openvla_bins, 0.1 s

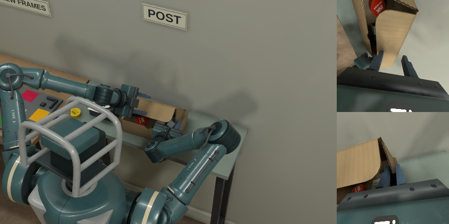R 32 38 1627, 37 -50 78, 92 30 -24, 16. L -88 -28 1568, 64 14 75, 26 -97 -4, 50. Base. Camera 1266, 0 -71 -71

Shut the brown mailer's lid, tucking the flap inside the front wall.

124 134 118 126 128 128 38 128 128 128 128 128 128 116 128 128 128
